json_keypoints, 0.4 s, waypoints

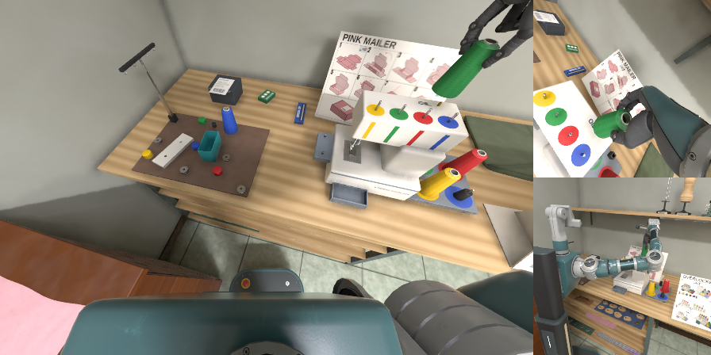R 524 -438 362, 1 1 -100, 99 16 1, 36, tips 15 19 124, 24 70 125, 6 70 125, -10 43 56, -22 42 51. Base. Head 0 59. Camera 121 -6 542, 52 0 -86, 0 -100 0
{"arm": {"points": [523.2, -438.2, 482.0, 496.5, -442.1, 361.7, 552.2, -433.0, 362.3], "thumb": [14.8, 18.6, 124.5], "index": [24.0, 69.9, 125.3], "middle": [6.2, 70.3, 124.8], "ring": [-9.9, 43.2, 55.7], "little": [-21.7, 41.5, 51.2]}, "base": [0.0, 0.0, 0.000], "head": [-0.001, 1.027]}

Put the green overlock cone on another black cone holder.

{"arm": {"points": [491.5, -531.2, 459.6, 471.0, -535.2, 339.6, 512.1, -527.7, 339.6], "thumb": [15.9, 33.5, 122.2], "index": [22.9, 62.5, 123.6], "middle": [6.0, 63.8, 122.9], "ring": [-10.0, 43.5, 55.5], "little": [-21.3, 41.5, 51.2]}}
